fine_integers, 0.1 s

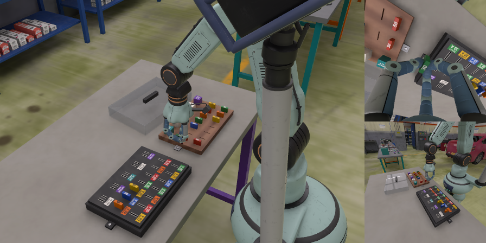R 314 -27 109, -1 -1 -100, 0 100 -1, 3, tips 0 -12 145, 5 7 142, -5 7 143. Base. Camera -170 766 904, 40 -68 -62, -86 -51 0
31375,-2704,10856,19,-31324,133,276,0,-1165,14492,487,680,14231,-455,673,14301,0,0,0

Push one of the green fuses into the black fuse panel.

32409,2610,10823,13,-31336,-30,4544,0,2458,11636,-2891,-1732,10183,2937,-1764,10055,-20,7,-1
